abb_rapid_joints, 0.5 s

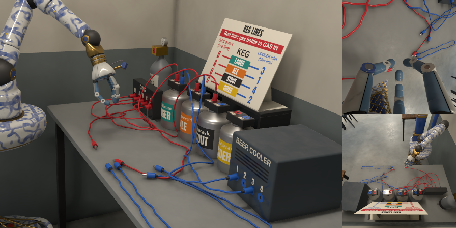R joints -55 37 -89 126 34 32 80, 435 -209 945, 19 -46 -87, -69 -69 22, 23, tips 0 -19 146, 17 9 147, -17 10 147. Torso joints 466. Base. Camera -151 -1742 1478, 46 83 -33, 88 -46 6
MoveAbsJ [-54.7,37.0,-88.7,125.7,34.4,32.3,80.0], vmax, fine, tool0;
g_MoveTo 22.8;
Set_thumb [0.0,-19.2,146.4];
Set_index [17.1,9.3,147.0];
Set_middle [-16.9,9.7,146.7];
Set_torso [465.5];
Set_base [0.0,0.0,0.0];

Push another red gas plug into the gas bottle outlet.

MoveAbsJ [-54.2,54.2,-89.4,131.1,49.1,45.4,118.4], vmax, fine, tool0;
g_MoveTo 22.7;
Set_thumb [0.0,-20.0,146.2];
Set_index [17.7,9.7,147.0];
Set_middle [-17.2,10.2,146.9];
Set_base [-0.1,0.2,0.0];
